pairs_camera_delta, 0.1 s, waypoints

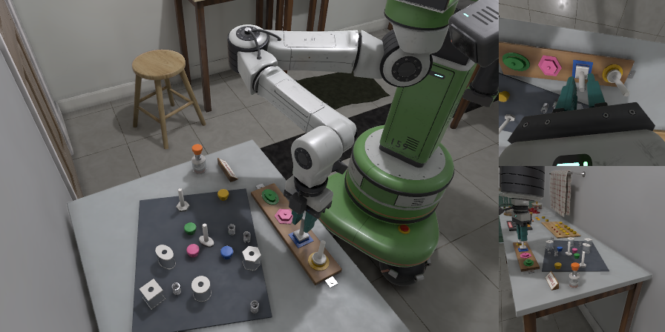R 126 130 902, -1 71 70, 72 49 -49, 23. Base. Camera 802, 1 -71 -70

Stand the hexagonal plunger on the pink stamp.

position x=+0 y=-5 z=-5 rotation rx=+0.1 ry=+0.5 rz=+0.5 grip=+4 | base forward=+0 left=+0 turn_left=+0.0
